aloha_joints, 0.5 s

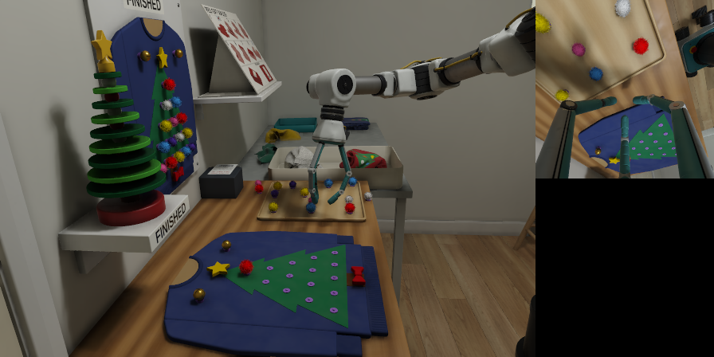R joints 52 61 -55 105 -101 80 97, 504 -223 898, 13 23 -96, -51 85 13, 36, tips 0 -24 199, 21 12 199, -21 12 200. Torso joints 386. Base. Camera 466 717 1281, 17 -93 -32, -98 -16 -6
[0.915, 1.069, -0.961, 1.825, -1.771, 1.395, 1.690, 0.21, 0.000, -0.024, 0.199, 0.021, 0.012, 0.199, -0.021, 0.012, 0.200, 0.386, 0.000, 0.000, 0.000]

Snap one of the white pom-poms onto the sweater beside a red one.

[0.728, 1.438, -0.923, 1.882, -1.574, 1.190, 1.426, 0.21, 0.000, -0.024, 0.199, 0.021, 0.012, 0.199, -0.021, 0.012, 0.200, 0.386, 0.000, 0.000, 0.000]
